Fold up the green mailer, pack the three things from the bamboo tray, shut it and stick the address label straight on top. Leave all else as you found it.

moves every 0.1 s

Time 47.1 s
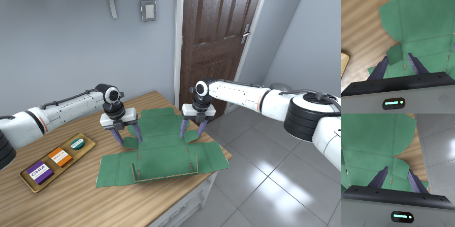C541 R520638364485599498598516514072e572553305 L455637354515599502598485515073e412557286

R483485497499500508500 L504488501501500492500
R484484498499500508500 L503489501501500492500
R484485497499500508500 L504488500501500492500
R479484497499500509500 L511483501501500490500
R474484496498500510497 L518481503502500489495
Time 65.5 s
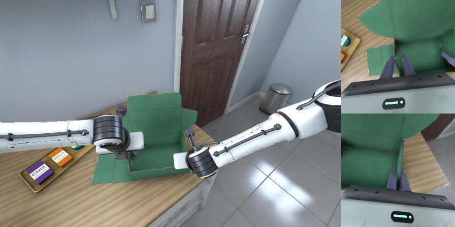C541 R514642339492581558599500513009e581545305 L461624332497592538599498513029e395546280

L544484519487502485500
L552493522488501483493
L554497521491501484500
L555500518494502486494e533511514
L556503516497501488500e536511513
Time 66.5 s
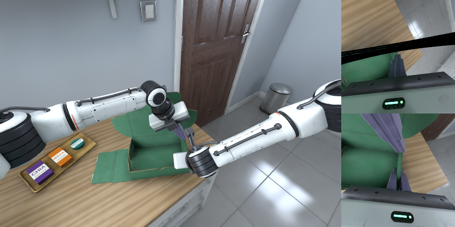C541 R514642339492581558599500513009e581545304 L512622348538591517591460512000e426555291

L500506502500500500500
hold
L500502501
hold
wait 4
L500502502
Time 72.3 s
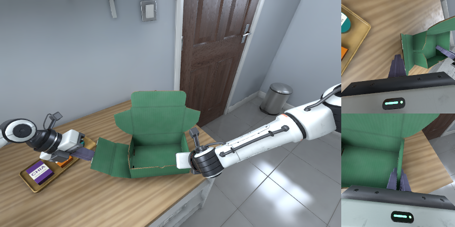C541 R514643338489582557599505513009e583545303 L433631328547585521585450512000e370553247

R500503500 L526481501500500493533
R501503500500501498500 L523483498500500495500
L520487497500500497540
L519492498500500500523
L517495501500501502500
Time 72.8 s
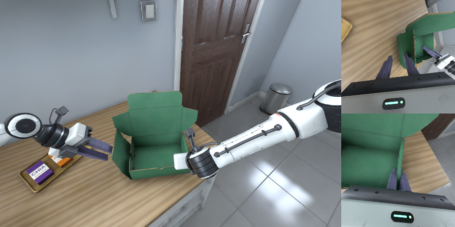C541 R514643338492581557599501513009e581545304 L445623327553582522582444512042e371552249

L513497501500501502500
L507499501
hold
hold
L500500500
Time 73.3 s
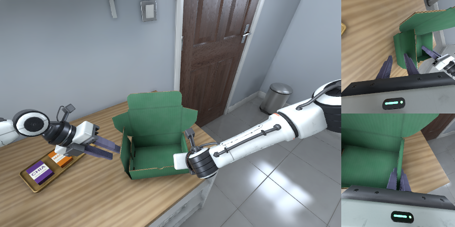C541 R514643338492581558599501513009e581545304 L448622328552583522583445512042e372552252

hold
hold
hold
hold
L501499499
hold
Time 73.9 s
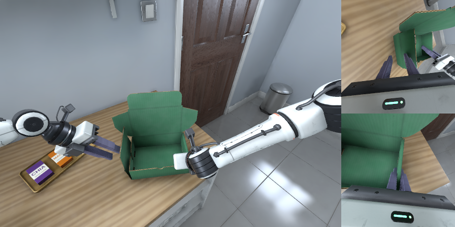C541 R514643338492581557599501513009e581545304 L449621327552583522583445512042e372552252

hold
hold
L514500504500501500500e507497513
L526501508500502500500
L528506507500502499500
L523512505500501498500
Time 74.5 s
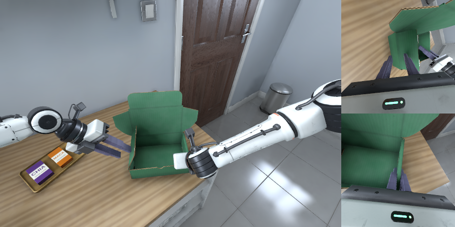C541 R514643338493581558599500512009e581545304 L457622329552583520583445510042e376552258

L518516505500500497500
L514516505500499499500
L509514503501498508500
L504511502503498518500
L502509501505497522500
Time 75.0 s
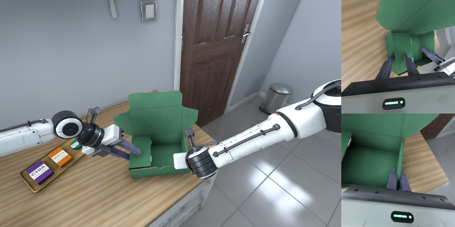C541 R514643338493581558599500512009e581545304 L463629331543587523588454510042e381553265

L501509500506496522500
L500511500506497522500
L500512501507498521500
L499514501509498521500
L498516500512498519493e530505520
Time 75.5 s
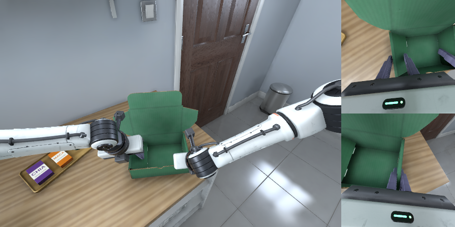C541 R514643338493581558599500512009e581545304 L464634332504593537599491511042e394551278

L497517500516498513500
L495516500517499506500
L495510498511500501493
L493503498
L492499499500500501493
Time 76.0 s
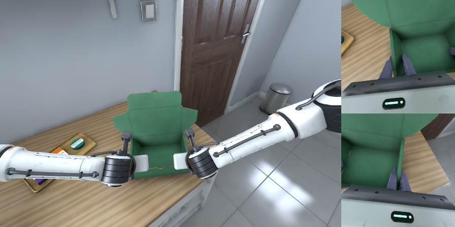C541 R514643338492581558599500512009e581545304 L462640331493582557599499512031e398557279

L491497500
L493499500500500501493
hold
L496500500499500501493
hold
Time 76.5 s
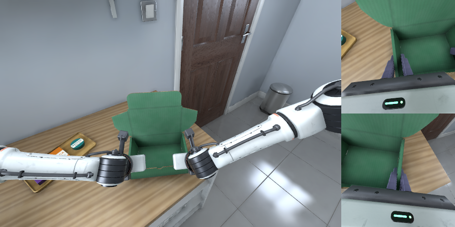C541 R513643338492581557599501512009e581545304 L460639331494582557599499512020e396556277

L498500501500499502493
hold
L499501501500500501493
hold
L499501500500500501495
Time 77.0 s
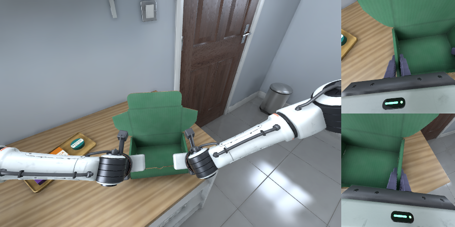C541 R514643338492581558599501512009e581545304 L460639331494582557599499512013e396556277

hold
L500500500500500501496
hold
L501498500
L501496500
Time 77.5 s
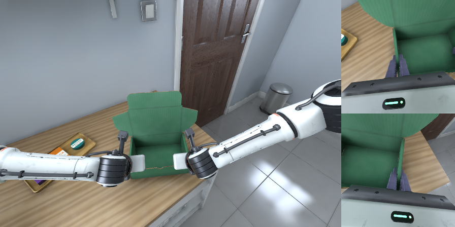C541 R514643338492581558599501512009e581545304 L459639331493582557599501512009e396556278

L501497501500500499497
hold
L501500500
L501501500
hold
hold
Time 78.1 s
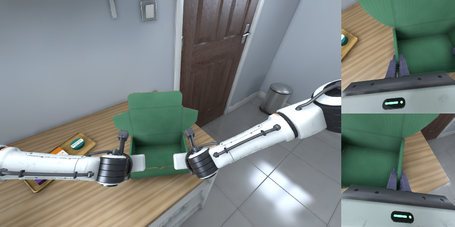C541 R514643338492581558599501512009e581545304 L459638331492582557599500512009e396556278

hold
R501503500499500499519
hold
hold
hold
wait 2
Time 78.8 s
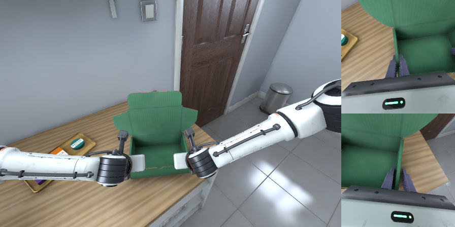C541 R515643338493581558599500512027e581545304 L459638331492582557599500512009e396556278

R498492496496499500500 L501503500
R499472492490500499500e506470499 L501507500e499502499
R500455491487501499500e509457497 L499510500e502502501
R497451491485500500500e508458494 L499514499
R484461499483499503496 L499516499
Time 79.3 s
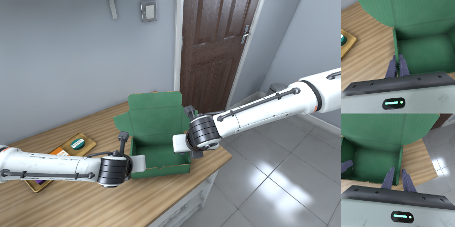C541 R513624335494592540599502512028e584530303 L460640332493581558599500512009e396557279

R461476512482498509500 L499516499498500500506
R444488519483498514500 L499516499498500500500
R440493519485499515500
R439497514489499514496e468519509
R437501508493498512500e464518507
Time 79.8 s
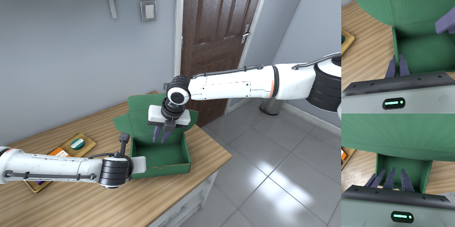C541 R483619342470595513595528511021e572534306 L460642331493582557599500512010e397557278

R436503503496498511496e462520505
R438506501497499510500e461522502
R452512500497500508496e467519500
R477520500
R495521501501500501497
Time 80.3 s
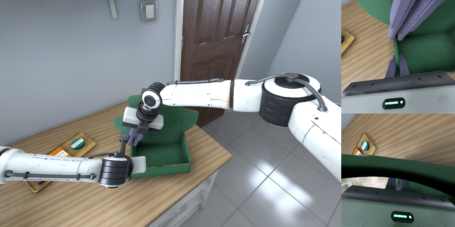C541 R459625342459591507591540511010e554544307 L460642331493582557599500512009e397557278

R500516501
R500512501500500501497
R501512501
R502514501
R502514501
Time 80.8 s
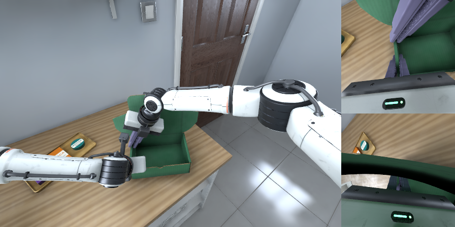C541 R459627342456590507590543511008e554547308 L460642332493582557599500512009e397557279

hold
hold
R503508501
R503502501
R503495501
R503490501500500498500
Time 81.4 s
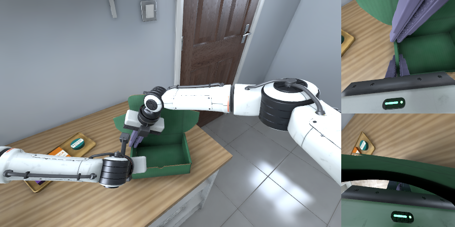C541 R460626342458590507590541511005e555547307 L460642331494582557599500511010e397557278

R502490501 L497507499
R501497500500500500497
R500501501500500500500
hold
hold
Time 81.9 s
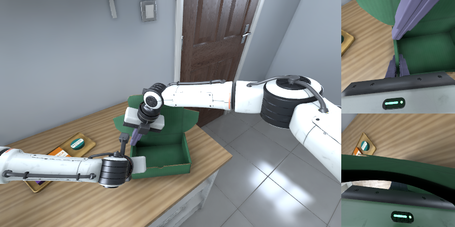C541 R460624342458590507590541511000e555545307 L460642331494582557599499512009e397557278

L500500500500500500500
hold
R500500500
hold
hold
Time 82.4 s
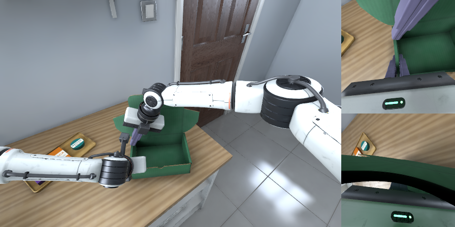C541 R460624342458590507590541511000e555545307 L460642331494582557599500511009e397557278

R500506500
R500511499
R500512498
R500511499
R500515499
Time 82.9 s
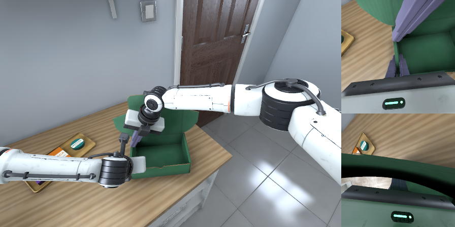C541 R459626342457590508590542511000e555547307 L460642331494582557599499511009e396557278

R501518499
R501519499
hold
hold
hold
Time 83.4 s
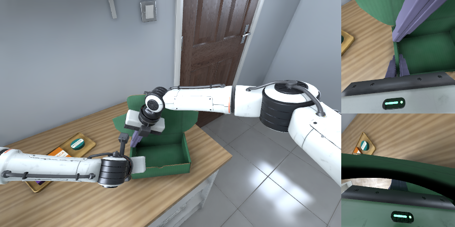C541 R459626342456590507590543512000e555548307 L460642332494582557599499511009e396557278

R501518499500500497500
hold
hold
R503496499 L500501501500500500490
R508477498500500496500 L500501501500500500517
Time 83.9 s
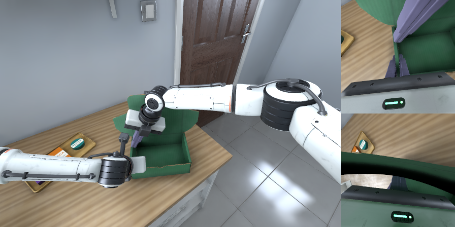C541 R461624341458591507591541511000e556547307 L460641331494582557599499511009e396557277

R524469497502500493500e515470502
R545479492503500488500e524467500 L500497498499499500500
R554489491503500487500e528473498 L501480492494499500500
R556492491502499487508e529478496 L501461487488499499506
R557493491503497490500e536481493 L498453484485498498500
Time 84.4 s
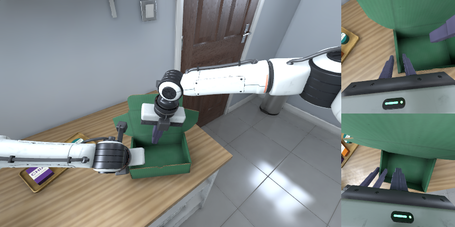C541 R486615337477597512597521514000e568532306 L460630327494588547599500513031e395551278

R558495492503494493515e542486490 L492455484485497498527
R558497494503492495500e547491486 L475468487488493497500
R557498495503492496508e547495483 L458482492492488496519
R556498494503492497500e547497479 L447492496493485496500
R557498494503491497508e546498475 L444498498494484497500
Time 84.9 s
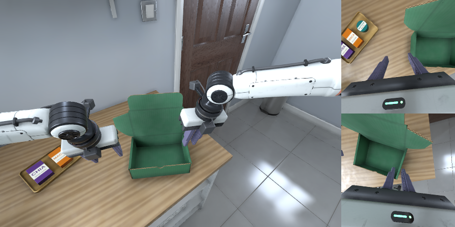C541 R518613334482597516595512530031e595527298 L441618322494596529595496532071e382540268

R557498494503491497500 L444503498494484497500
R557498494503491497509 L443506499494485497500
R559497495503490497500 L443507500494485496500
R557498495503491497500 L444507500494484496500e486499477
R535499496501495498500 L444507500494484497500
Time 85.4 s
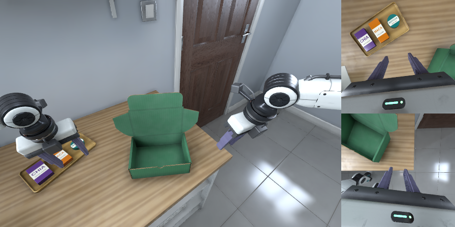C541 R549612331483597519589506546040e619530278 L409621322495599516580495559071e371541252

R511500499500498499500 L443507500494485497500
L441509499493484497500
L439508499493484497500
L440508499494484497500
L446507500495485497500e501501502
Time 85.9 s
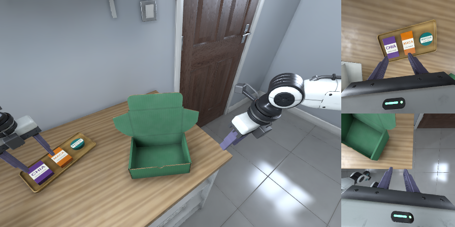C541 R549611331484597519588506547040e621530276 L376625321499600502559499581071e368542246

Re498497501 L466504500497490498500e503499504
L486501501499496500500
hold
hold
hold
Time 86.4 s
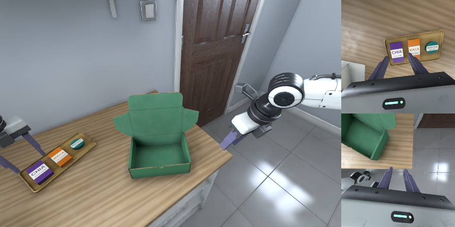C541 R549611331484597519588506547040e620529276 L370626321500600500554500584071e369542248

hold
L499520498
L499539496500499500500
L499540496
L500528499
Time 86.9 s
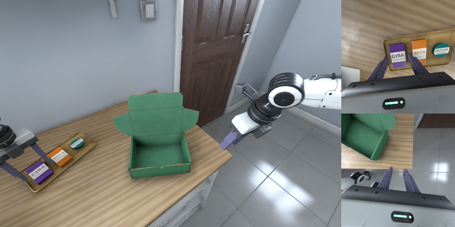C541 R549611331484597519588506547040e621529276 L370640320500600500553500585071e370547249

L500514500
L500504500
hold
L500500500500500500497
hold
hold
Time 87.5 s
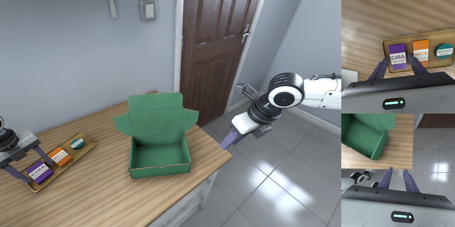C541 R549611331484597519588506547040e621529276 L370642320500600500553500585068e370548249

L500500500500500500497
hold
L500500500500500500497
hold
L500500500500500500497
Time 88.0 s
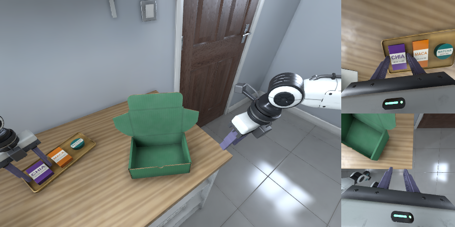C541 R549611331484597519588506547040e621529276 L370642320500600500553500585062e370548249

hold
L500500500500500500497
hold
L500500500500500500497
hold
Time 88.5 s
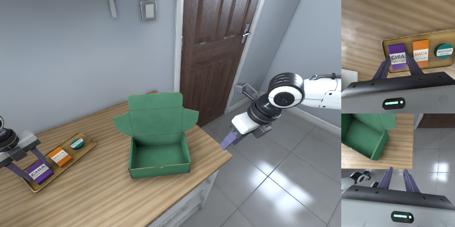C541 R549611331484597519588506547040e621529276 L370642320500600500553500585055e370548249

L500500500500500500497
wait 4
L500475500
L502451500500501500500e494480492
L512445500500503500500e495478493
L525454500500506500500
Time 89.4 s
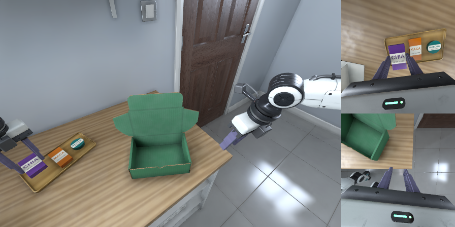C541 R549612331484597519588506547040e620530276 L372626320500600501555499584054e368542247

L539472501499511500500
L551488502499514500500
L557496502500516500500
L557498501500516500500e508498518
L557499501500516499500e512498521
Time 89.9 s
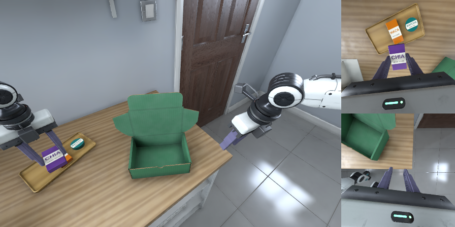C541 R549611331484597519588506547040e621529276 L399617321499600500575500567054e371540252

L557499502500516499500e514499523
L557499502500516499500e517500526
L557499502500515500500e520499528
L557499502500515500500e524499529
L557499504499515499500e528501531
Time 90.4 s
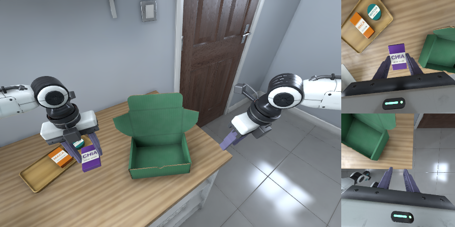C541 R549612331484597519588506547040e620530276 L431617322499600500591500541054e381539267

L556499509500514499500e532501531
L555500514500512499500e537501531
L554501519500510500500e542501531
L552502523500509500500
L550502524501508499500
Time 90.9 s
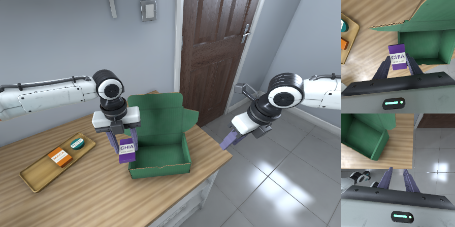C541 R549612331484597519588506547040e620529276 L461617331499600499598501520054e404540284

L545502522501507499500
L528501514
L511500506501502500500
hold
L499500501
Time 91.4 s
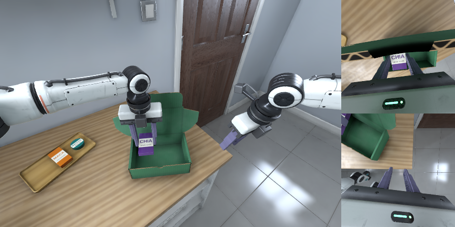C541 R549611331484597519588506547040e621529276 L475618337500600500599500512054e417542290

hold
hold
hold
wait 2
L499499500
hold
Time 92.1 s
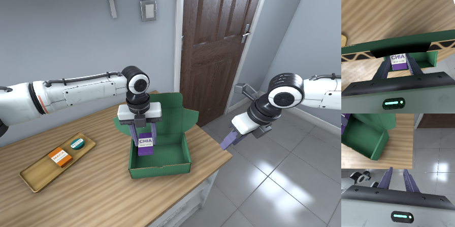C541 R549612331484597519588506547040e621529276 L474618337500600500599500513054e417542290

hold
L500500500
hold
L500512501
L501532502500502500500e504514500
L502545502e507520500
L501546502500501500500e509522500
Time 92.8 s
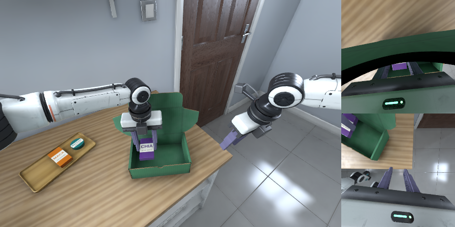C541 R549611331484597519588506547040e621529276 L475630338500600500599500511054e419547290

L500537500
L500523500
L500511500
L500505500
L500502500
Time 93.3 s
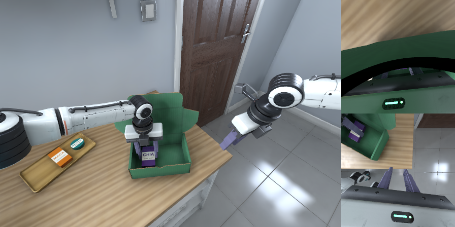C541 R549612331484597519588506547040e620530276 L475642338500600500599500510054e421554289

L500501500
hold
hold
L500500500500500500509
hold
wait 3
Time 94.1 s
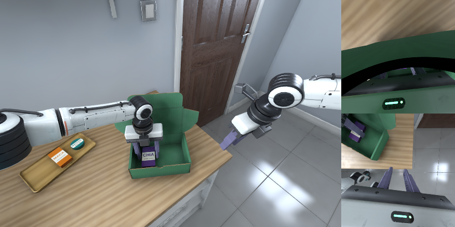C541 R549612331484597519588506547040e620530276 L475642338500600500599500510063e421554289

hold
L500496500
L500476500
L499454500
L496444498500499500500e486469499
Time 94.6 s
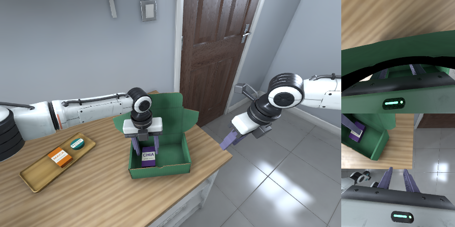C541 R549612331484597519588506547040e621529276 L475632338500600500599500510063e419549290

L488447495500497500500e482470497
L470467487499492500500e467482489
L453488479499486500503e452491480
L444499476499484500500e448496474
L442502478499484500500e451499470
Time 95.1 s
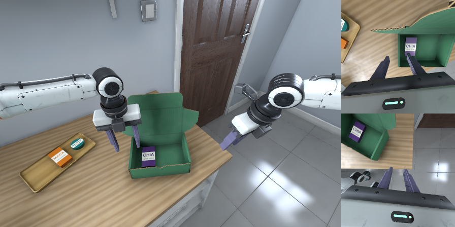C541 R549612331484597519588506547040e621530276 L456616330500600501596500528064e399539281

L441505486499483500500e458501470
L440508495499483500500e466502471
L439510503499484500500e474502476
L440510510499484500500
L441510513500484501500
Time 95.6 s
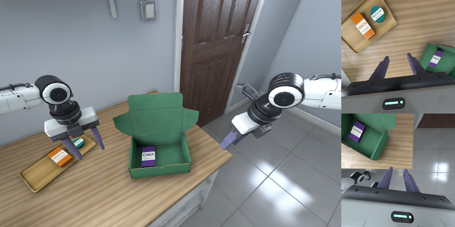C541 R549611331484597519588506547040e621529276 L423620328501600500582499557066e381540267

L441510513500484501500
L440510513500484501500
L440510513500484501500
L441510513500484500500e500503500
L444510512501485500500
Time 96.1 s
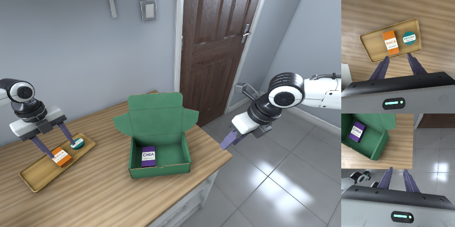C541 R549611331484597519588506547040e621529276 L390626335501600499561500580066e378543263

L464506509501491501500
L486503503500496501500
hold
hold
hold
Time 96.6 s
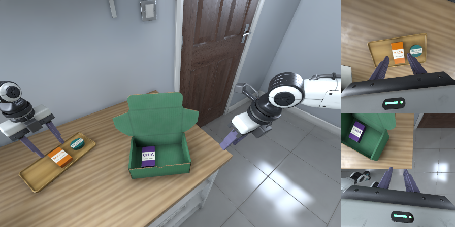C541 R549611331484597519588506547040e620529276 L380627337501600500553500585066e379545264

hold
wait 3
L501500501
hold
hold
hold
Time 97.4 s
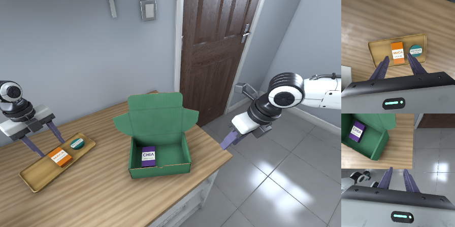C541 R549611331484597519588506547040e621529276 L380627337500600500553500585066e379545264

L501520500500500500497
L502539500
L501539501
L500528501
L500514500
